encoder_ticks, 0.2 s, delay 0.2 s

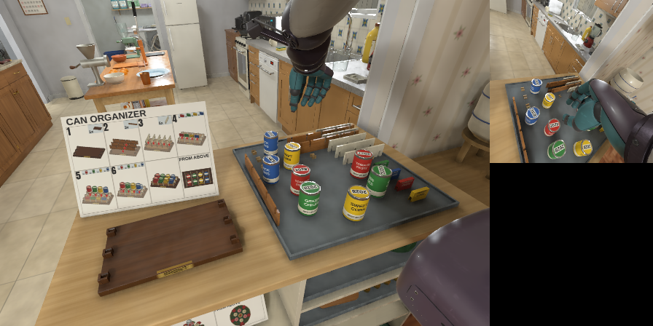R joints -83 44 -74 113 7 25 71, 532 104 312, 25 3 -97, 65 -75 14, 21, tips 15 29 125, 21 64 126, 4 65 125, -12 66 122, -28 67 109. Torso joints 865. Base. Camera 32 382 528, 79 -22 -57, -30 -95 -5
1109,2548,1201,3330,2129,2331,2856,21,15,29,125,21,64,126,4,65,125,-12,66,122,-28,67,109,865,0,0,2048

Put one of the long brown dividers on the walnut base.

1229,2665,1252,3053,2197,2739,2988,21,15,28,125,21,64,126,4,64,126,-12,65,122,-28,67,109,865,0,0,2048
